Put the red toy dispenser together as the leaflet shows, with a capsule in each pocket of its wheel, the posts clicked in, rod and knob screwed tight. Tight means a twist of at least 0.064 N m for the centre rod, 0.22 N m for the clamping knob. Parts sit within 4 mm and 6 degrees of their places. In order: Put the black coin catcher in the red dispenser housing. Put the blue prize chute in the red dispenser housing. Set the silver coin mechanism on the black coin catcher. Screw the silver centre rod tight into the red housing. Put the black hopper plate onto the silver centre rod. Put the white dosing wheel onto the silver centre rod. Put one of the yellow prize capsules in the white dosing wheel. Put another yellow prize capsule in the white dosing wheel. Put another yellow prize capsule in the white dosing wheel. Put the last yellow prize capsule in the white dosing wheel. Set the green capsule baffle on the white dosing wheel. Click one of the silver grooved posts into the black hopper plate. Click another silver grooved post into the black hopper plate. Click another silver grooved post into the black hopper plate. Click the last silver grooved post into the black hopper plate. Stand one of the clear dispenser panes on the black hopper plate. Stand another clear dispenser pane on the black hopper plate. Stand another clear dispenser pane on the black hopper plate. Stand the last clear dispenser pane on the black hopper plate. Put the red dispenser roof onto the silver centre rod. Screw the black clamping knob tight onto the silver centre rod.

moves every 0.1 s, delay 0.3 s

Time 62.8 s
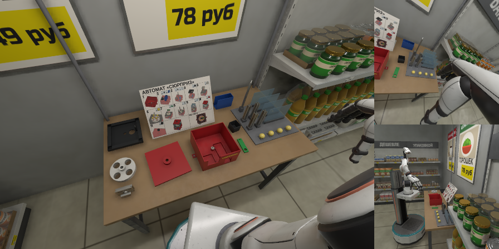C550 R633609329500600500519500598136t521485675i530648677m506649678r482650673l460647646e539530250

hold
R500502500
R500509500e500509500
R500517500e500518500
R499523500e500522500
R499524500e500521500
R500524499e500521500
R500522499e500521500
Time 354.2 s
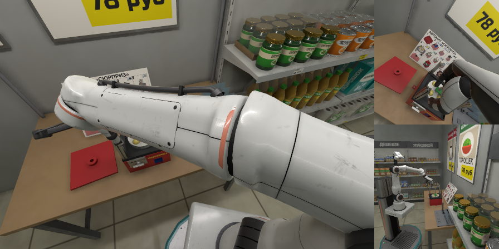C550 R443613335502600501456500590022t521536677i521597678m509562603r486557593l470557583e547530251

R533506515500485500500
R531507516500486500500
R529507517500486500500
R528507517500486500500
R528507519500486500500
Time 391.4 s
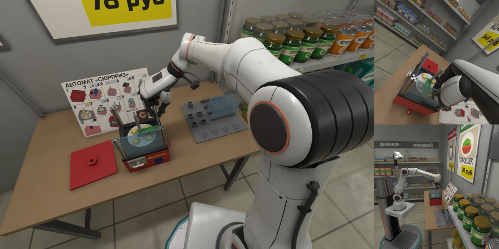C550 R468621366493600500403493478000t522557676i524576678m509564589r486561579l469559572e535536282

Rt500499500i500502500
R500499499500499500500t501499500i500502500
Rt501498500i500503500
R501499499t500496500i499504500
Ri500503500
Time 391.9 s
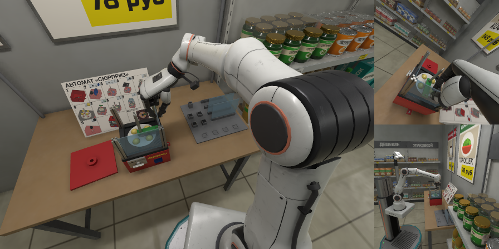C550 R468621366493600500403493478000t522555676i524578678m509564589r486561579l469559572e535536282

R501498499i499502500m500498504r500500504l501498503
R501494499t500498500i499502500m500499505r500498505l501496505
R502489500500501500500m500499510r500497510l501498507
R508480504500505500500m500501507l500499505
R516475510501510500500t499498500i499501500m500500504r500500505
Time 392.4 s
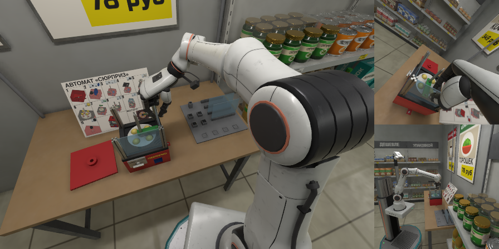C550 R468620366493600500403493478000t522551676i523583678m509562593r486560583l469557576e535535282

R529480520501516499500m499500503r500500503l500500502
R540490530500522499500m499500503r500500503l501500502
R547501536499525499500m500500503l501500502
R549509536500525499500m500500503l501500502
R550515536501525499500r500500501l500500502
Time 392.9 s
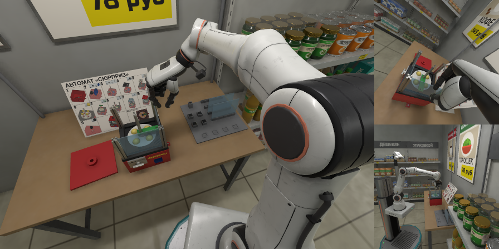C550 R480611375494600502400494502004t521548676i522584678m509562602r486557592l469556582e539534278

R550517536501525498500m500499502
R551519537501526498500
R549519536501526498500m500500501
R549520536501526498500
R549521536501525498500
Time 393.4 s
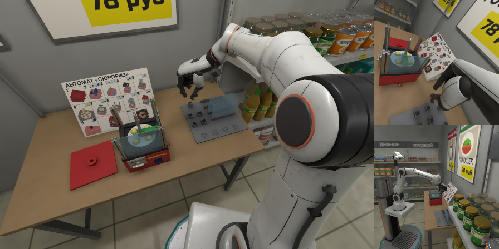C550 R507619396496600502413496549003t521548676i522584678m509562605r486558594l469556584e544535282

R548522536501525498500
R548523536501526498500
R548524536501526498500
R546525534501525498500
R535526527501519498500
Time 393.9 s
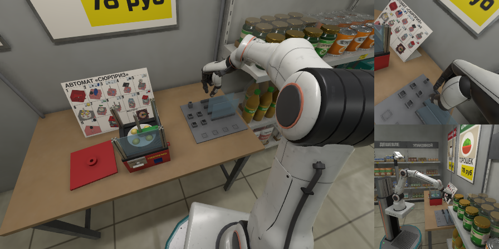C550 R533631416498600501446498584004t521548676i522584678m509562606r486558594l469556584e548539291

R525526519502514498500
R514525510502508498500
R504521502
R500516499
R499510499501500499500
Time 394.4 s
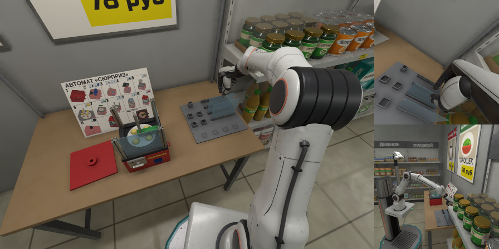C550 R550645429499600500475499597004t521548676i522584678m509562606r486558594l469556584e551545301

R500505499
hold
hold
hold
hold
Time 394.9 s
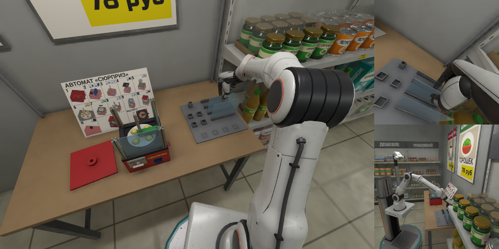C550 R550650430500600501476499597004t521548676i522584678m509562606r486558594l469556584e551546303

hold
R499499499
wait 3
Rt500503500i500496500
hold
Rt500503500i500495500
Rt500503500i500495500
Rt500503501i501495500
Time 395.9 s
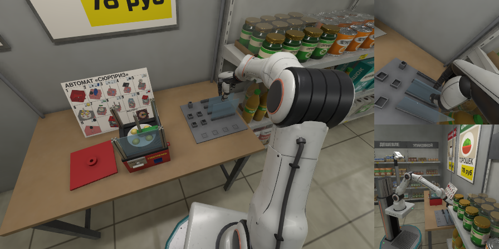C550 R550650430500600502476499597001t521550676i522582678m509562606r486558594l469556584e551546303

Rt500503501i501495500
Rt500504500
Rt500502499i500498499
Rt501508497i501492497m500500498r500500498l501500499
Rt501514495i502486494m500499495r500500496l501501496
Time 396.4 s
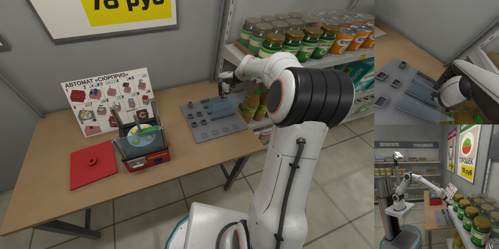C550 R550650430500600502476499597000t521554677i523576679m509562606r486558594l469556584e551546303

Rt502518494i503483493r500500496
Rm500500495r500500496l501501496
Ri503484494m500500495r500500496l501501497
Rm500500496r500500496l500501497
Rm500500496r500501496l500501497
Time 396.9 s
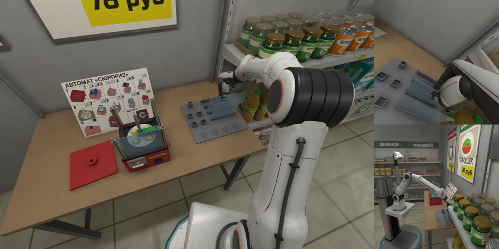C550 R550650430500600502476499597000t522556676i524574678m509561601r486558590l470557581e551546303

Rt501516494m500500496r500501496l500501497
Rm500500496r500501496l500501497
R501496499m500501496r499501496l500501497
R501493499
R499485499500499500500m500502498r499502498
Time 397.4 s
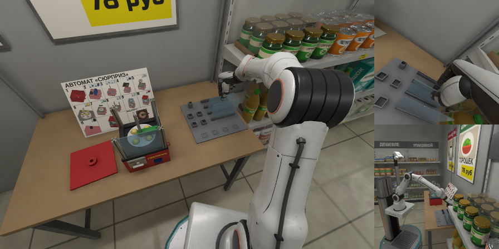C550 R550650430500600502476499597000t522556676i524574678m509562594r486558583l470558575e551546303

R497477497500497500500
R491467493500493500500
R481460487500486500500
R471457481501481500500
R464459475501478500500
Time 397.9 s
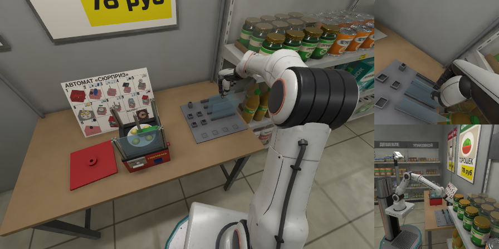C550 R549643429501600502472498596000t521556676i524574678m509564590r485560580l469559573e550544299

R459461472500476500500
R456463471499476500500
R454465470499476501500
R454467469499475501500
R453468469499475501500
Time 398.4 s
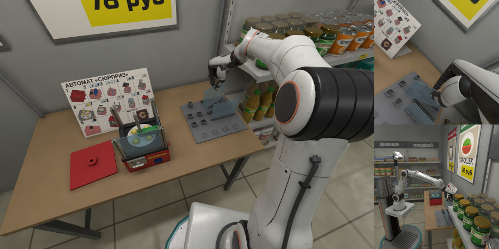C550 R531621417501600505438497579000t521556676i524574678m509564590r485560580l469559573e547538289

R453469469499476501500
R452469468499475502500
R452470468499475502500
R452471468499476501500
R452472468499476501500t502515495m500500499r500501499
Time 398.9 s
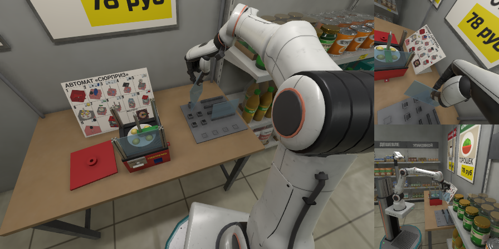C550 R505604401500600506410497543000t521556676i524574678m509564590r485560580l469559573e542536284

R451473468499476502500
R450474467499476502500
R451476467499479501500
R451477467499483501500
R449478466499488501500
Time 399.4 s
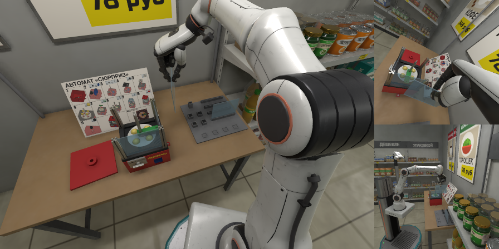C550 R478588384496600506400496499000t521556676i524574678m509564589r486561580l469559573e536537286

R448480466499494501500
R448484465
R449490466
R452500468
R457513471
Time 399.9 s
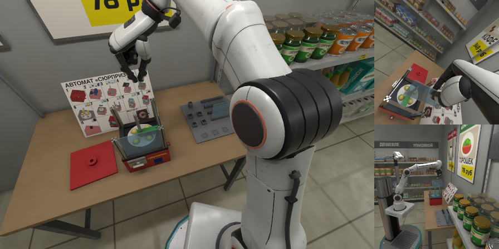C550 R450577366495600505403497476000t521556676i524574678m509564589r486561580l469559573e528538285

R469520478
R483519487
R493513494
R498506498
hold
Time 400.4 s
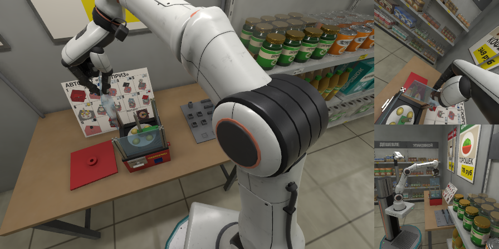C550 R428582352496600505403497476000t521556676i524574678m509564589r486561580l469559573e524537280

hold
hold
hold
hold
R502499500
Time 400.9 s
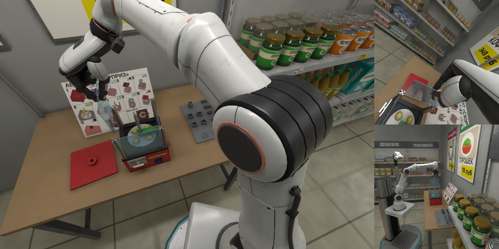C550 R427585351494600505403495476000t521556676i524574678m509564589r486561580l469559573e524537280

hold
Rt503516495
hold
hold
R502501499500501501500
R502503499500502502500
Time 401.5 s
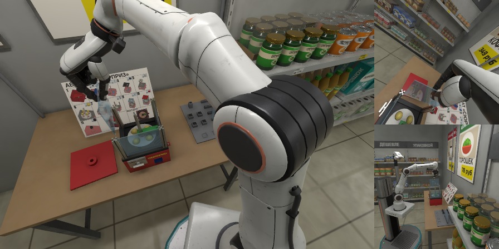C550 R427585351494600505403495476000t522556676i524574678m509564589r486561580l469559573e524537280

R502504499500504503500
R501505499500503503500
R501504499
R501504498
R502504497
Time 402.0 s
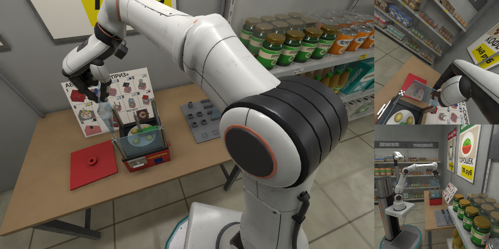C550 R427587351491599505402492480000t522556676i524574678m509564589r486561580l469559573e526535277

R502503497
R502503499499500500500
R501504500
R500504501499500500500
R500503500
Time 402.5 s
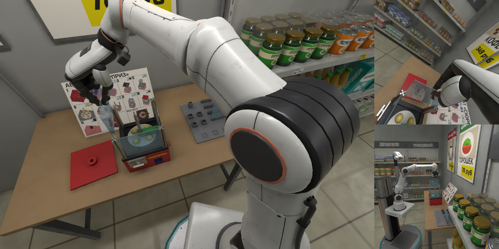C550 R427589350490599504402491480000t522556676i524574678m509564589r486561580l469559573e527535277

R501501500
hold
hold
hold
R500505500499500499500
R500513502498500499500
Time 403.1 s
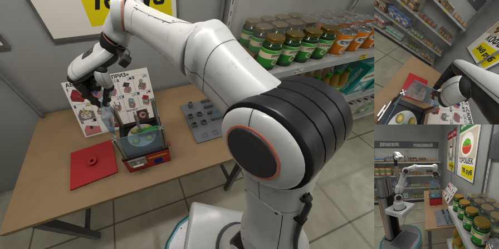C550 R427591351491599503402491480000t522556676i524574678m509564589r486561580l469559573e526535277

R500526503498500499500
R500536502498500499500
R500544501
R501545500
R502537499
R502525499
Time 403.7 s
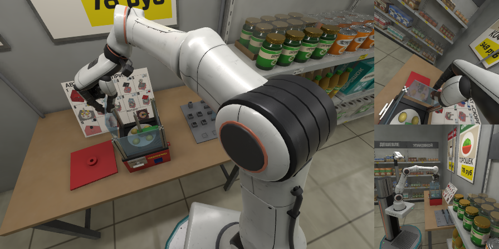C550 R427605352493600500402493480000t522556676i524574678m509564589r486561580l469559573e524537281

R501513499
R501506499
hold
hold
R501499499
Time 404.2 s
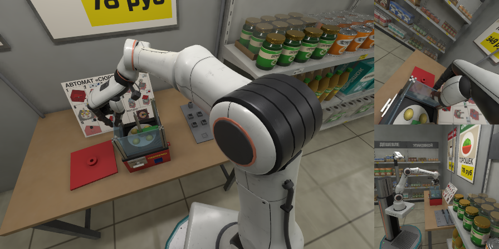C550 R427620352493600500402493480000t522556676i524574678m509564589r486561580l469559573e523538282

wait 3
Rt502509497i501490496
R501500499500501500500t500502500i500498500
Rt500499500i500501500
R501500499500500500500t500499500i500501500
Rt500498499i500502499
Rt501498500i500502500
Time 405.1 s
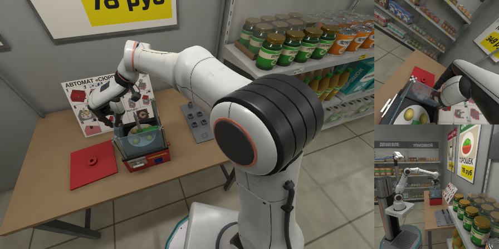C550 R427620352493600500402493481000t521555677i524576679m509564589r486561580l469559573e523538282

Rt500494500i499507500m500498504r500499502l501498503
Rt500495500m500499506r500499505l500497504
Rt500498500m500497507r501498505l501496505
R501497500m500499509r501498509l500499507
R500493500m500501506r500498507l501500505
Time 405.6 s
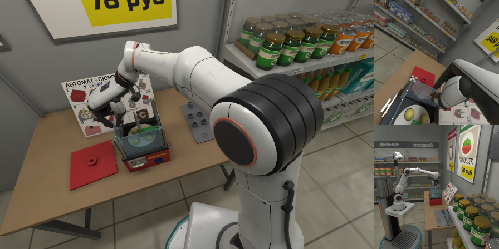C550 R427621352493600500402493481003t521549676i523582678m509562594r486559583l469557576e523538282

R501486500500501501500m500501506r499499506l500501504
R505475501500504500500l501500503
R512466504500509500500t500499500i500501500m500500503r500500502
R523463509500516500500
R534467515500521499500r500500501
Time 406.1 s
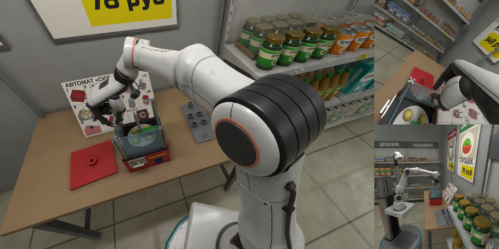C550 R428615353492600500402492484002t521549676i523583678m509562604r486557592l469556583e525537280

R545479521500523498500
R551492525500523499500i499500500
R554501526500524499500
R554506526500524498500
R553511526500524497500
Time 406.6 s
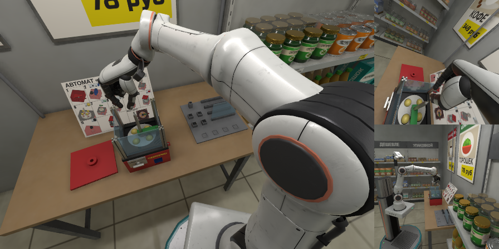C550 R447601363493600502403493522004t521548676i523584678m509562605r486557594l470556584e536532269

R554514526500524498500
R553515525500524498500
R554517526500524497500
R553518526500524497500
R552518526500524498500
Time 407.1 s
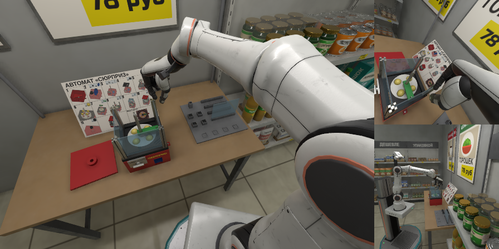C550 R476607377495600502423495563004t521548676i522584678m509562605r486557594l470556584e541530262

R552519525500524498500
R553521525500523498500
R552521525500521498500
R552522525500517498500
R551522526500510498500
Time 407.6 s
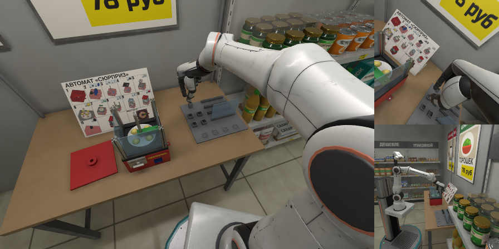C550 R505617392498600501458498591004t521548676i522584678m509562605r486557594l470556584e542531263

R552523526501505498500
R553524525
R552524524
R550525524
R546526523
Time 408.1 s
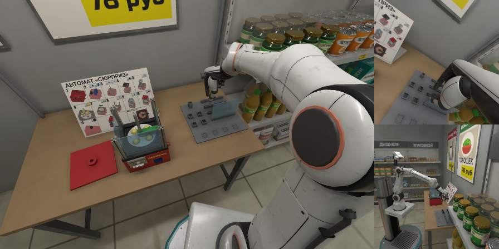C550 R533629406499600501475499597004t521548676i522584678m509562605r486557594l470556584e545533276

R534526516
R522525510
R510522504
R503519501
R500515499
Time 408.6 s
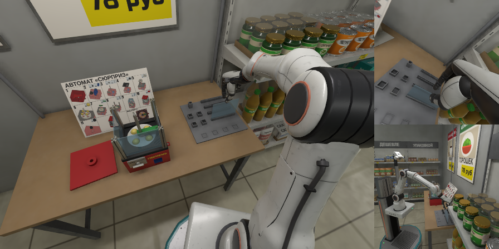C550 R554644417499600501475499597004t521548676i522584678m509562605r486557594l470556584e551539291

R499509499
hold
R500500499
hold
hold
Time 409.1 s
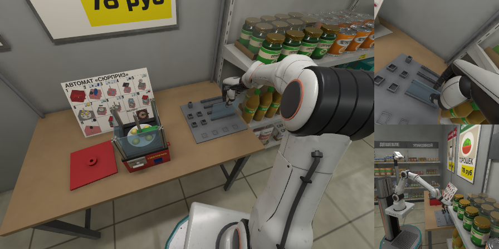C550 R554650417500600501475499597004t521548676i522584678m509562605r486557594l470556584e552541294

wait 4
R500498498
Rt500502500i500497500
R500498499500500499500t500504500i501495500
R500499499t500504500i501495500
R500499499500500500500t500504500i501495500
Rt500504500i501495500
Rt500504500i501495500
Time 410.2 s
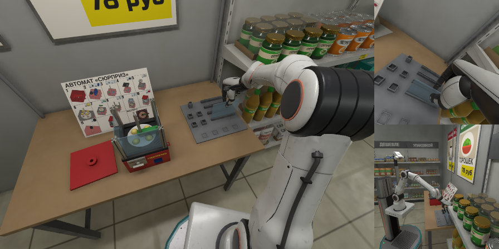C550 R554650417501600501475499597000t522552676i523580678m509562605r486557594l470556584e551540293

Rt500504500i500496500
Rt500503499i500495498r500500499
Rt501509496i502489495m500500497r500501496l500500497
Rt502516494i503484493m500499495r500500496l501500496
Rt502517494i503484494m500500495r500500496l501501496
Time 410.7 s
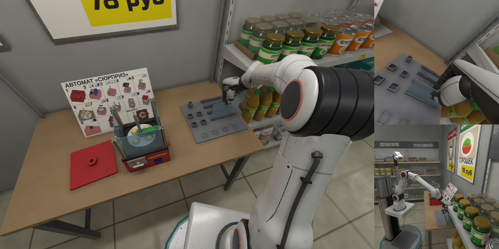C550 R554650417500600501475499597000t522555677i523576679m509562605r486557594l470556584e551540293

R501498499m500500495r500500496l501501496
R501495499t501515495i502484494m500500496r500500496
R500490499m500500496r500501496l500501497
R497481499m500500496r500501496l500501497
R492473500m500500496r500501496l500501497
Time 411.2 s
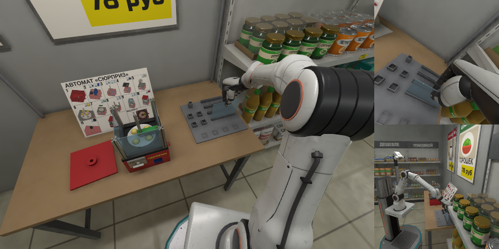C550 R554650417500600501475499597000t522556676i524575678m509562598r486557587l470557579e551540293

R481465500m500500496r499501496l500501497
R469460501
R460458500501500499500m500501497r499502498l500501498
R455459499
R452459497
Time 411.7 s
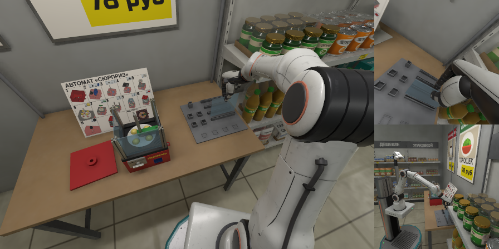C550 R548637417500600502476498597000t521556676i523574678m509562591r486559581l469559574e548537288

R451461495
R449462493501500500500
R448464491
R448466488501499500500
R448467486
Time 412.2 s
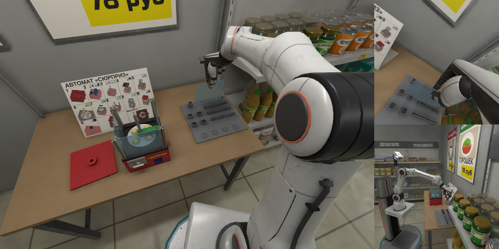C550 R522615416501600503476497597000t521556676i523574678m509563589r485560580l469559572e542534280

R447469484
R447471483501500500500
R447474480
R447476477
R447479475500499500500
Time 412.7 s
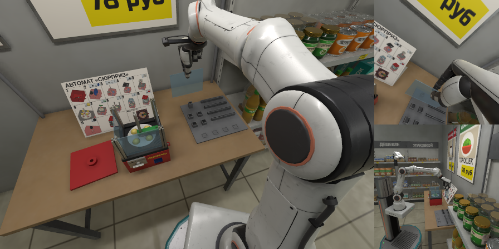C550 R493597410502600505476496597000t521556676i523574678m509563589r485560580l469559572e536534276

R447482473
R447486470500500500500
R449489467501500500500
R452494466501499500500
R457498467
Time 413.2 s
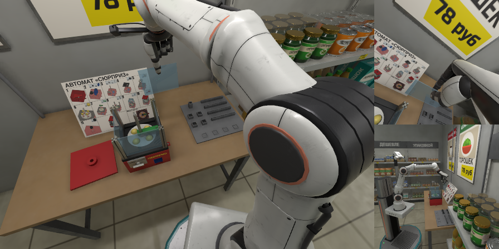C550 R463586396503600506476494597000t521556676i523574678m509563589r485560580l469559572e530534274

R469501474
R481502482
R492501492
hold
R501499500500500500500
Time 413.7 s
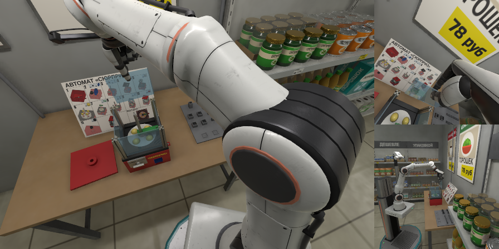C550 R440584380503600508475493597000t521556676i523574678m509563589r485560580l469559572e525534272

R502499499500500500500
hold
hold
hold
hold
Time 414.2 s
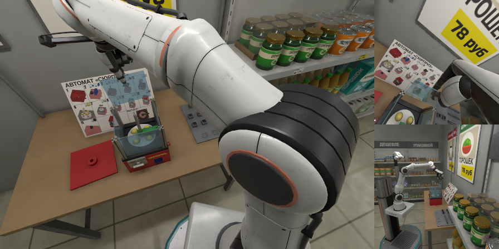C550 R439585379503600508475493597000t521556676i523574678m509563589r485560580l469559572e525534272

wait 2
R501500500
R501503499501501500500
R501505498502502500500
R500504498
R501504499
R500504499
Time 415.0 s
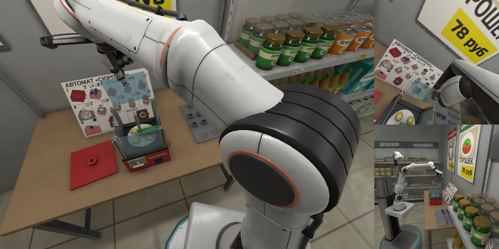C550 R439586379504600509477492597000t521556676i523574678m509563589r485560580l469559572e525534271

R498504498
R499504498
R501504499500500501500
R503503500
R503503500499500501500
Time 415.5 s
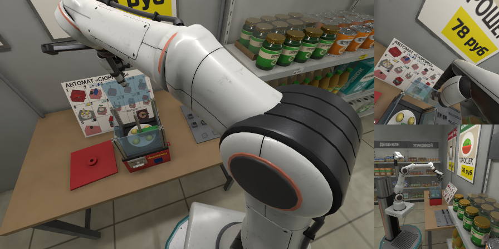C550 R438589379504600509477492597000t521556676i523574678m509563589r485560580l469559572e525534271

R502502500
hold
hold
R503505499500500501500
R504513500500500502500
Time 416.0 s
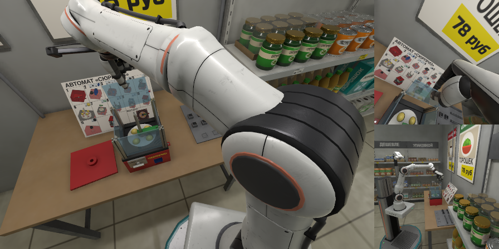C550 R439591379502600508477493597000t521556676i523574678m509563589r485560580l469559572e525534271

R504526500500500503500
R504536500500500503500
R503543500
R502545499500500501500
R501538499
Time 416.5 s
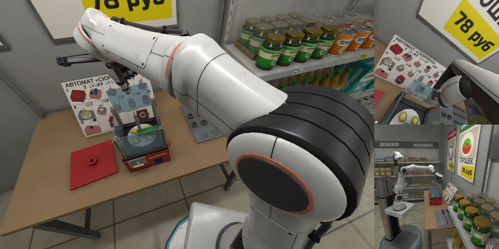C550 R440602380499600508477492597000t521556676i523574678m509563589r485560580l469559572e527534270

R501527499
R501514499
R501505499
R501500500
Rt503516494m500501500r500501499
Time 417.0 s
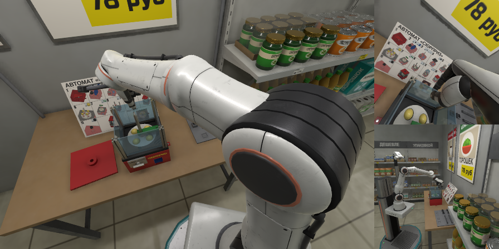C550 R440620379498600508477492597000t521556676i523574678m509563589r485560580l469559572e525534272

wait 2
Rt501508497i501492497
Rt499500500i500501500m500499500r500499500
Rt500499500
R501499499t500499500i500502500
Rt500499500r500501500
Rt500498500i499503500
